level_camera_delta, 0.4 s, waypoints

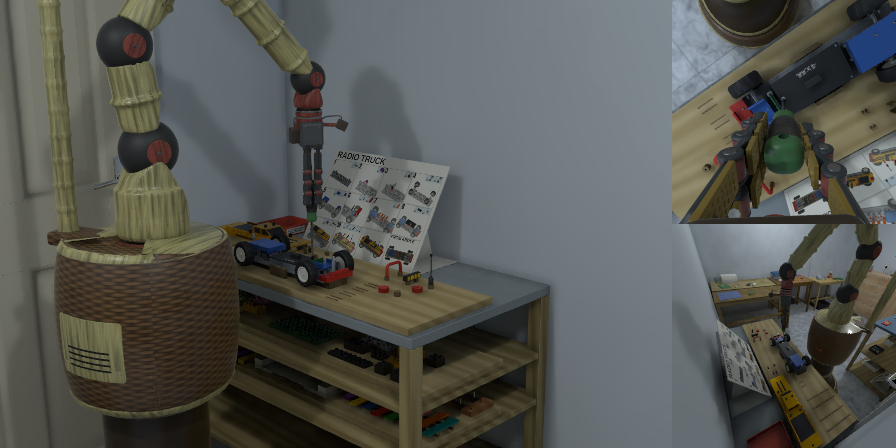R -67 467 2142, 0 100 0, -23 0 97, 31. Camera 697, 0 25 97, 100 1 0

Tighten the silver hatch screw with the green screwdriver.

R500502501500550500470
